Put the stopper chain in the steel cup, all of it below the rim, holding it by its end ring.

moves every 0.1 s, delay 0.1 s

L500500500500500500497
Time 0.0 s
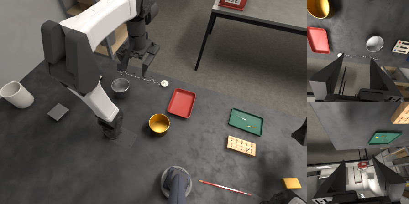C557 R628632305509573568401502511075 L484619363500600498411501546075

L499502507501499499500
L497505518503497498493
L492509532506495496500
L486512545509493494492
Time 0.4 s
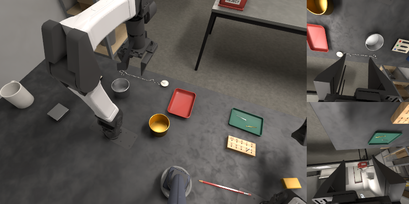C557 R628632305509573568401502511075 L483620366502600501410501544065

L480515551511493494500
L475517552511493495490
L472522548510493496500
L469527543509493497488
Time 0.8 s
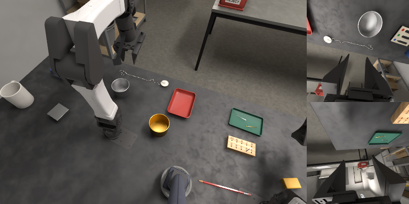C557 R628632305509573568401502511075 L474626387508598518406501534047

L470535536507494498500
L474543527506496499497
L481548518504498499500
L489547508502499499500
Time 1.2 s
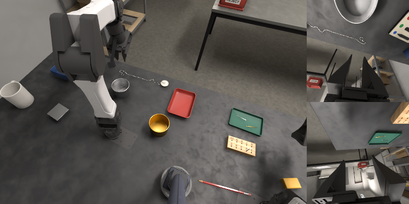C557 R628632305509573568401502511075 L465639398507596528404500527032

L495539502
L497531498
L498521497
L499514498
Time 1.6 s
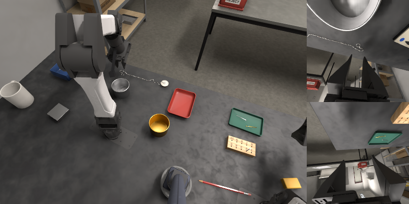C557 R628632305509573568401502511075 L463650399508595529404499527032

hold
hold
hold
L500508498498501499497
L500512498497501499500
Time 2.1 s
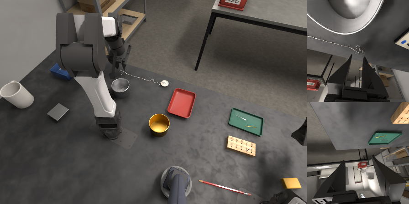C557 R628632305509573568401502511075 L463651399507595529404499527032

L500516499497502499500
L500518499497502499500
L500518499497502499500
L500516499497502499500
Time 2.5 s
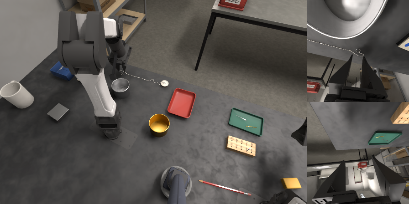C557 R628632305509573568401502511075 L463655399508596526404501528029

L500513500497502499500
L500510500
L499509500498501499500
L499507501
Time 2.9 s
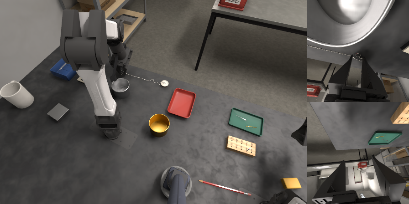C557 R628632305509573568401502511075 L464659399509597523405502530029

L500506500
L500506500
L500508500
L500509500500501499496
hold
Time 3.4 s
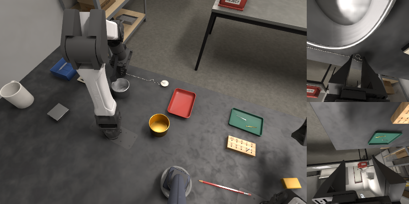C557 R628632305509573568401502511075 L464660399509597523405502530029

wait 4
L499501501
L499495501
L499493502
L499494505
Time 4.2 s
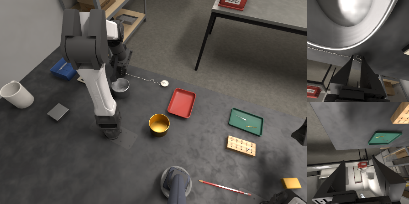C557 R628632305509573568401502511075 L464659398510597521405504530025

L499498508
L499504506
L499506505
L499508503
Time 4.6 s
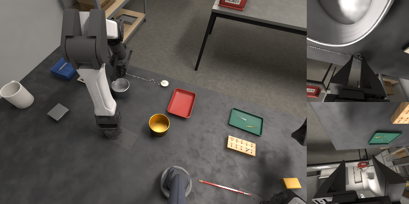C557 R628632305509573568401502511075 L464659400510597523405503530025

L499509499
L499509497
L499508497
hold
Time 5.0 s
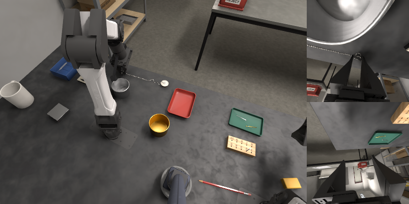C557 R628632305509573568401502511075 L464660400510597524405503530025

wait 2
L499509497498500500497
hold
L499509496498500500497
hold
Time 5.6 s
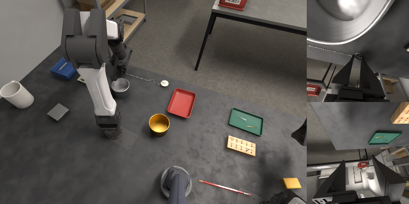C557 R628632305509573568401502511075 L464660401510597524405502530019

L499509496498500500497
hold
L498509496498500500497
hold
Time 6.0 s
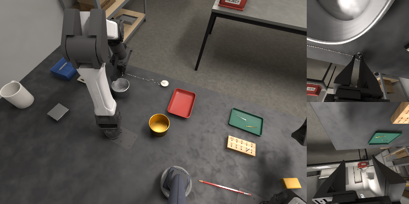C557 R628632305509573568401502511075 L464660401510596524405503530013

L499509495498500500497
hold
L498509495497500500497
hold
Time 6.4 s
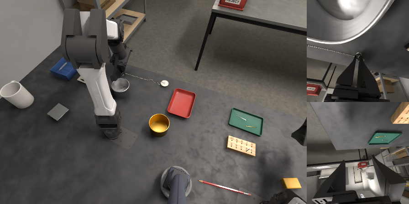C557 R628632305509573568401502511075 L464660401511596524405503530005

L499509495498500500497
hold
hold
hold
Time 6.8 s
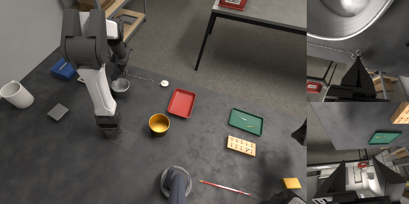C557 R628632305509573568401502511075 L464659402511596526405503530000

L497512492
L497508493
L497500493
L498490492495502501509
L498481492497506501500
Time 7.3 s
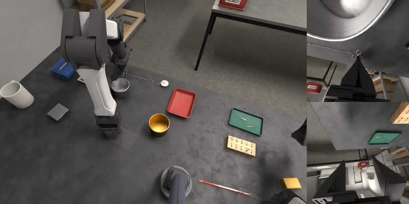C557 R628632305509573568401502511075 L464658400511597523405504531008

L498479497500509501522
L498483499503510500500
L498490501503508499500
L500498501503506499500
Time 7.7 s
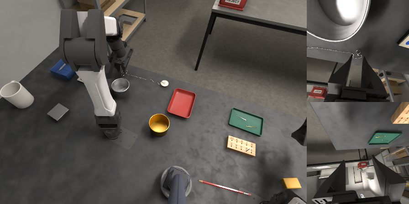C557 R628632305509573568401502511075 L464654398512597521408503540030

L500503500
L499506500
L499504499
L500503499
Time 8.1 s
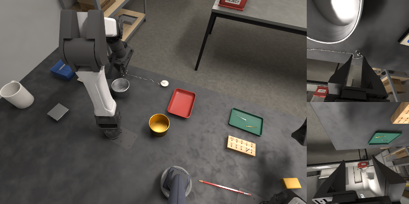C557 R628632305509573568401502511075 L464656398513597522410503543030

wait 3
L500501500500499499500
L501503500
L501506500500498499500
L501509499
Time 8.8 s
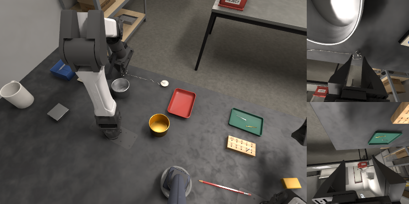C557 R628632305509573568401502511075 L464656398513597522409503542030

L501511498499497500500
L501511497
L500510498
L500508498
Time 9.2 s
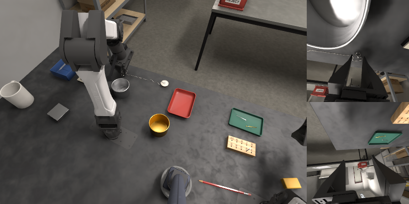C557 R628632305509573568401502511075 L464659398513597522409503541030

L500507499499499500500
L500507498
L501508498
L500508498
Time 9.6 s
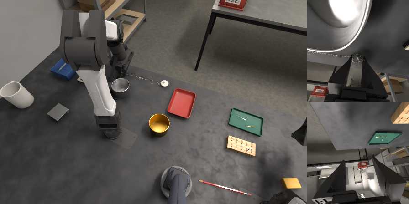C557 R628632305509573568401502511075 L464660398513597523409503541030

hold
L500506498499499500495
hold
hold
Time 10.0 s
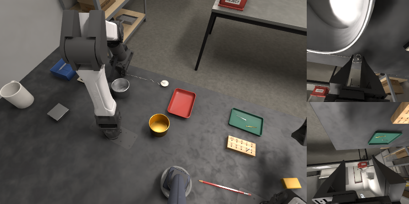C557 R628632305509573568401502511075 L464660398513597523409503540025

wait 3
L500507499
L500508500499499500497
L500509500499499500496
hold
L499509500499499501497
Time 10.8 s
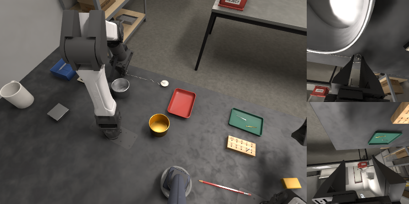C557 R628632305509573568401502511075 L465660398514596523409503540021

hold
L500509500498499500497
hold
L500509500499499501497
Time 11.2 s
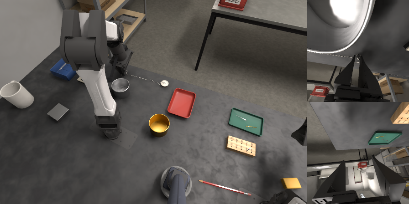C557 R628632305509573568401502511075 L464660398514597522409503540015

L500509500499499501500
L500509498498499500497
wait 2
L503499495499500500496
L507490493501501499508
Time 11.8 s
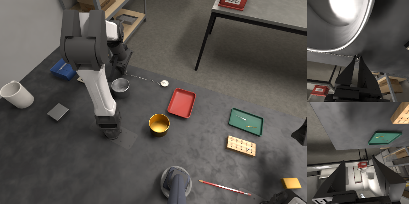C557 R628632305509573568401502511075 L465660399513596524408503540013

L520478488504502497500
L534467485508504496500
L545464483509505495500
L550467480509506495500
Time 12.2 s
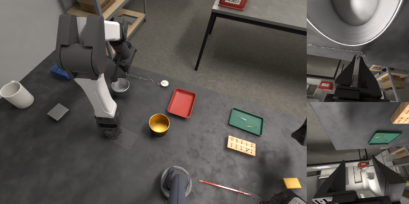C557 R628632305509573568401502511075 L475650395518593531411503545014

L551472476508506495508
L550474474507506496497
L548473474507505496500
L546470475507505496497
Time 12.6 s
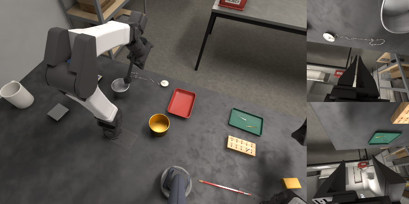C557 R628632305509573568401502511075 L494639388527588539415503553006

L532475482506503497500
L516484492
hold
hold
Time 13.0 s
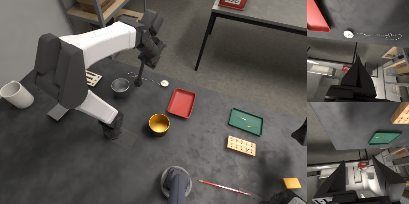C557 R628632305509573568401502511075 L502634383531585542417503556000

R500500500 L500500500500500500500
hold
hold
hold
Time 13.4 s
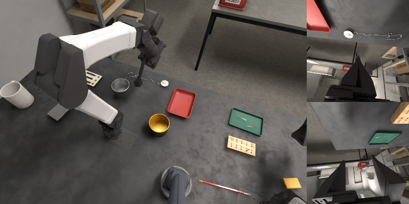C557 R628632305509573568401502511075 L503634383531585542417503556000

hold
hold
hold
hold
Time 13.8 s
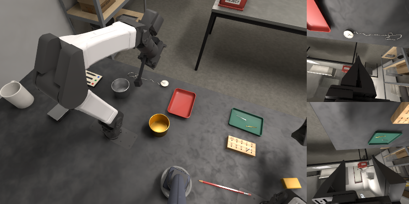C557 R628632305509573568401502511075 L503634383531585542417503556000

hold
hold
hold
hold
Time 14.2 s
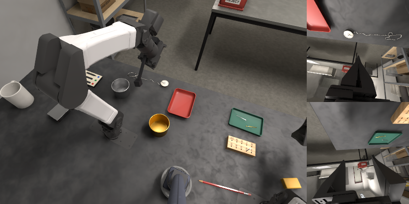C557 R628632305509573568401502511075 L503634383531585542417503556000

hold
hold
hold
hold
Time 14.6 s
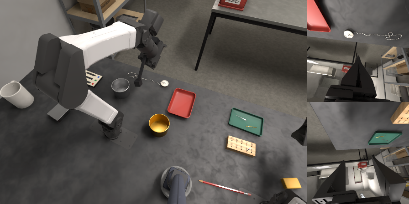C557 R628632305509573568401502511075 L503634383531585542417503556000

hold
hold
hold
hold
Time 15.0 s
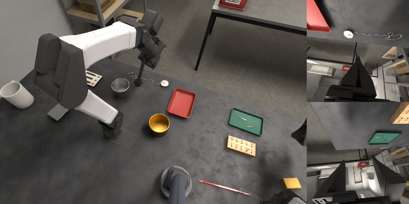C557 R628632305509573568401502511075 L503634383531585542417503556000

hold
L494501504498497501506
L487502508496495503509
L478503513493491505500
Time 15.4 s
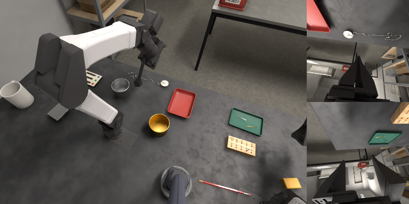C557 R628632305509573568401502511075 L501635384530586541416503554008

L471504516491488506505
L466506517490487506500
L464510516489487506512
L464518515489487505500
